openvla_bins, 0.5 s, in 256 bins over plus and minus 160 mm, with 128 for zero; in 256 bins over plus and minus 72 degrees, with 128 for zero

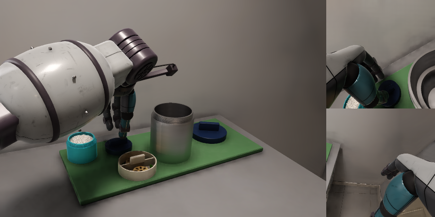R 579 -111 580, -5 92 39, -2 -39 92, 119, tips 21 -14 152, 30 130 154, 6 130 155. L -116 49 764, -6 90 42, 49 40 -78, 32, tips 21 -32 153, 30 -84 154, 6 -85 154. Base. Camera 423, 5 -92 -39

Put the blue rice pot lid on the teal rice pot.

128 128 128 128 128 128 255 128 128 128 128 128 128 128 128 128 128 140 131 128 128 128 51 128 124 128 128 132 128 128 131 128 128 128 128
